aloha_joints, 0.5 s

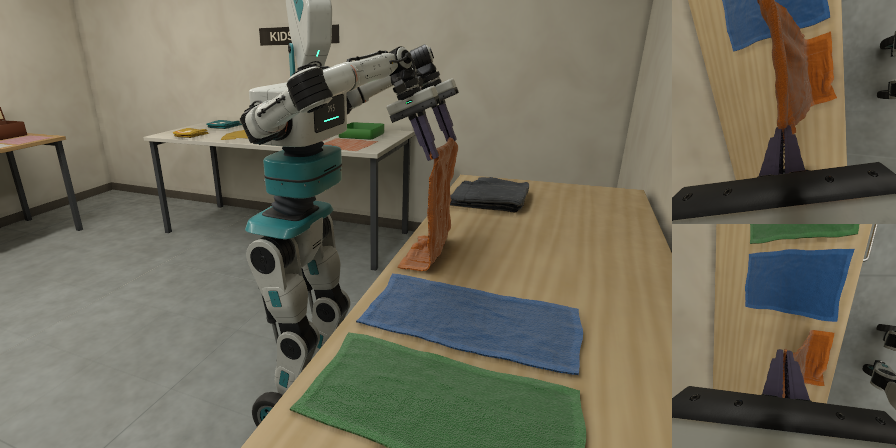R joints 114 32 -90 104 91 -89 -19, 505 -105 1145, 40 1 -92, -92 -2 -40, 5. L joints 117 34 -92 106 -88 89 -16, 498 124 1146, 40 1 -92, -92 -3 -40, 4. Torso joints 401. Base. Camera 847 -1324 1436, -43 83 -36, 89 45 -3
[2.034, 0.599, -1.614, 1.854, -1.537, 1.559, -0.282, 0.03, 1.991, 0.552, -1.573, 1.809, 1.585, -1.562, -0.338, 0.04, 0.401, 0.000, 0.000, 0.000]

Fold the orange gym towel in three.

[1.926, 0.547, -1.623, 1.673, -1.566, 1.533, -0.409, 0.00, 1.913, 0.491, -1.612, 1.624, 1.573, -1.517, -0.463, 0.00, 0.402, 0.000, 0.000, 0.000]
